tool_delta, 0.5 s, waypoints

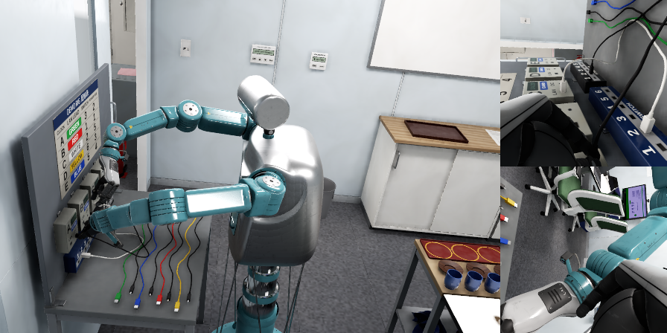R -411 816 1231, -49 79 -37, 60 0 -80, 13, tips 15 27 124, 15 67 126, 6 44 74. L -464 956 1225, -69 72 1, 0 2 -100, 0, tips 16 -38 123, 17 -58 125, 7 -45 62. Base. Camera 1138, 5 46 88, 99 -10 0

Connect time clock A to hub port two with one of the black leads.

R527489486500500500501t500499500i500501500m500499500 L499500501500500500500t500500500i500500500m500500500 B500500500
